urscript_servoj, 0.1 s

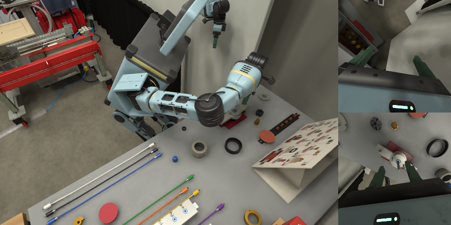R joints 136 19 -90 85 -76 97 -119, 533 -69 160, 0 0 -100, 9 -100 0, 55. L joints 155 83 -96 129 112 -110 49, 337 381 179, 0 0 -100, 0 100 0, 110. Torso joints 357. Base. Camera 388 -827 884, -20 61 -77, 96 27 -4
servoj([2.3757, 0.3403, -1.5674, 1.4812, -1.3236, 1.6868, -2.0739]) # right
rq_move(126) # right
servoj([2.7122, 1.4570, -1.6745, 2.2504, 1.9551, -1.9123, 0.8539]) # left
rq_move(0) # left
set_torso([0.357])
set_base([0.000, 0.000, 0.0000])

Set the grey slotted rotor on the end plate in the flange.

servoj([2.3580, 0.2043, -1.5944, 1.2046, -1.3442, 1.6860, -1.9718]) # right
servoj([2.7134, 1.4572, -1.6732, 2.2511, 1.9568, -1.9131, 0.8551]) # left
set_base([0.000, 0.000, -0.0002])
